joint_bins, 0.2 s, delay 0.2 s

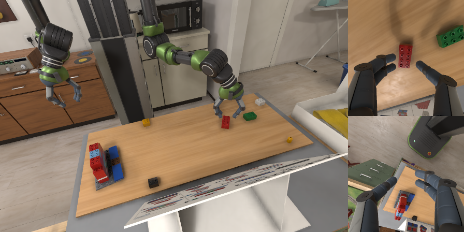R joints -32 -21 136 -41 -104 -112, 318 -153 183, 0 0 -100, -65 76 0, 37, tips 0 -28 146, 12 27 146, -12 27 146. L joints 33 -3 100 -23 -63 -143, 411 486 65, 0 0 -100, 41 91 0, 41, tips 0 30 145, 12 -29 146, -12 -28 146. Torso joints 771. Camera 941 230 547, -76 4 -64, 13 99 -9

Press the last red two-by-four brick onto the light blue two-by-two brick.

128 128 128 128 128 128 75 128 128 128 128 128 128 128 128 128 128 128 128 128 128 128 83 128 128 128 128 128 128 128 128 128 128
